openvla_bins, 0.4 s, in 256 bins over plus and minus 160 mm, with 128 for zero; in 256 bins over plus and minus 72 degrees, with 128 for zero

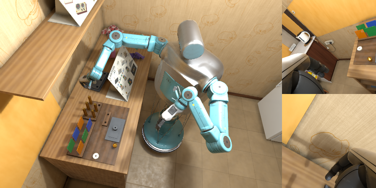R -405 -51 1314, -7 57 82, -89 -41 22, 17, tips 15 24 124, 15 70 125, 7 44 74. L 135 152 987, -7 57 82, 77 -49 41, 96, tips 15 12 123, 21 -106 124, 4 -106 125. Base. Camera 1271, 7 -57 -82

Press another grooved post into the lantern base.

135 164 142 129 113 108 45 128 128 128 128 128 128 128 128 128 128 128 128 128 128 128 255 128 128 128 128 128 128 128 128 128 128 128 128
